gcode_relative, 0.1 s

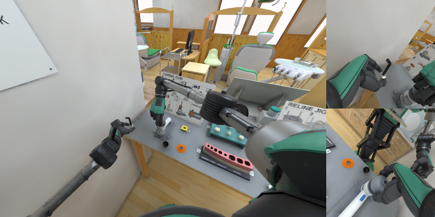R 503 -169 140, 0 0 -100, -85 53 0, 48, tips 15 12 125, 23 76 126, 6 75 126, -10 40 66, -21 39 59. L 479 2 179, 44 -70 -57, -85 -53 -1, 9, tips 15 -31 124, 15 -65 125, 7 -45 65, -10 -42 58, -22 -41 53. Base. Head -20 40. Camera 86 -29 611, 71 -26 -65, -34 -94 0

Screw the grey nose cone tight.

T1 G91 G1 X0.0 Y0.0 Z0.0 A-0.1 B0.0 C-6.2 S32.0
T1 M100 (thumb) 0.4 6.4 -0.5
T1 M100 (index) -0.4 -3.3 -0.9
T1 M100 (middle) 0.0 -0.1 -1.3
T1 M100 (ring) 0.0 0.0 -1.6
T1 M100 (little) -0.2 0.0 -1.0
T2 G91 G1 X0.0 Y0.0 Z0.0 A0.0 B0.0 C0.0 S0.0
